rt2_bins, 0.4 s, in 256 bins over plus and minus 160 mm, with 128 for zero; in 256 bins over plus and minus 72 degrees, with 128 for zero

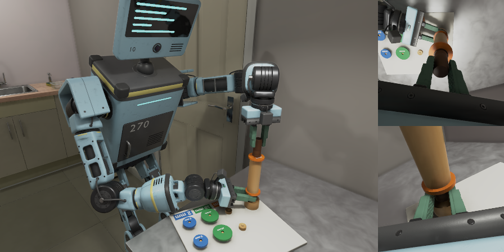R 583 91 56, 66 73 -20, 74 -67 0, 25. L 585 93 263, 0 0 -100, 56 83 0, 25. Base. Camera 915 -541 580, -67 65 -35, 70 71 -1

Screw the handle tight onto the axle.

0 128 128 128 128 128 128 211 128 128 128 128 128 178 163 128 128 128
